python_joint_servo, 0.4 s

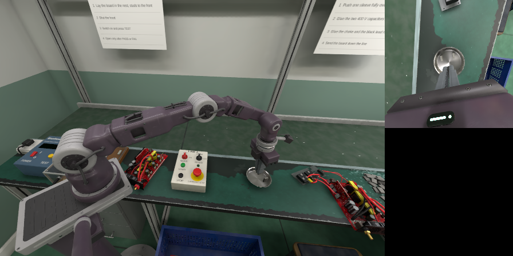R joints 17 76 -5 39 5 58 3, 659 -233 845, 11 -4 -99, -39 -92 0, 6. Camera 164 -392 1400, 49 62 -61, 79 -62 0
arm.servo_j([0.299, 1.323, -0.079, 0.687, 0.081, 1.012, 0.052])
arm.gripper.move(0.006)

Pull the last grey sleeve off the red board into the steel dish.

arm.servo_j([0.305, 1.387, -0.070, 0.645, 0.074, 0.989, 0.054])
arm.gripper.move(0.000)
